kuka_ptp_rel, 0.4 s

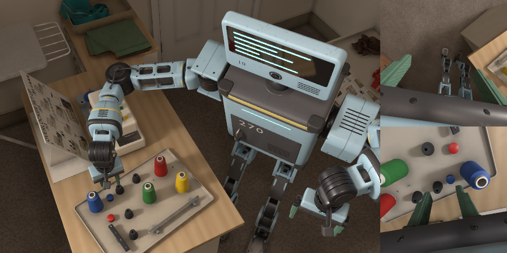R joints 90 67 -77 97 -98 86 154, 474 -424 154, 0 0 -100, 82 -57 0, 43. L joints -6 136 42 115 -49 79 -128, 388 254 406, 1 -1 -100, 7 -100 1, 110. Torso joints 470. Base. Camera 961 176 1430, -54 -30 -79, -50 87 1

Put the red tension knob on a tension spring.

R: PTP_REL {A1 -3.50, A2 -12.69, A3 -1.83, A4 -16.67, A5 -3.63, A6 -5.86, A7 -14.63}
L: PTP_REL {A1 0.05, A2 -0.02, A3 0.00, A4 0.06, A5 0.00, A6 0.00, A7 0.04}
